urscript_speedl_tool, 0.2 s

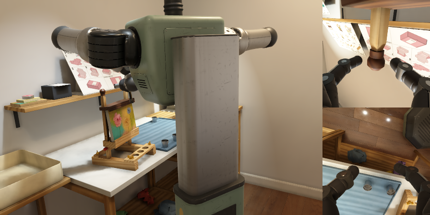R 263 321 1423, 0 100 0, -25 0 -97, 54, tips 0 -37 145, 23 102 129, 0 35 146, -23 102 129. L -208 173 1411, -29 15 94, -95 0 -30, 43, tips 0 31 145, 23 -95 135, 0 -30 146, -23 -96 134. Base. Camera 560, -1 21 98, 100 6 0

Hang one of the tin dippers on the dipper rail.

speedl(in_tool([-0.021, -0.005, 0.016, -0.01, 0.00, -0.13]), a=5) # right
rq_move(143) # right
set_thumb([0.000, 0.000, 0.000]) # right
set_index([0.000, 0.000, 0.000]) # right
set_middle([0.000, 0.000, 0.000]) # right
set_ring([0.000, 0.000, 0.000]) # right
speedl(in_tool([0.003, 0.000, -0.025, 0.00, 0.00, 0.00]), a=5) # left
rq_move(167) # left
set_thumb([0.000, 0.000, 0.000]) # left
set_index([0.000, -0.017, -0.017]) # left
set_middle([0.000, 0.000, 0.000]) # left
set_ring([0.000, -0.006, 0.001]) # left
set_base([0.000, 0.000, 0.00])
